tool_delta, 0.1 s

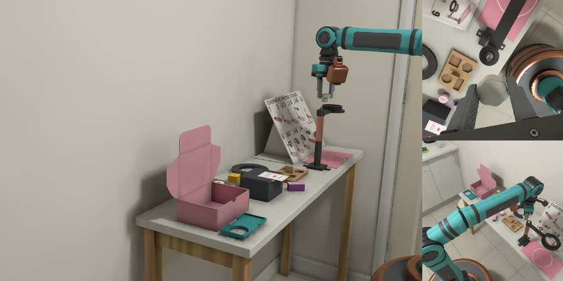R 457 247 1803, 0 100 0, 98 0 21, 38. Camera 558, 0 24 97, 100 -2 0

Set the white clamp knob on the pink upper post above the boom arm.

R528501506500500460491
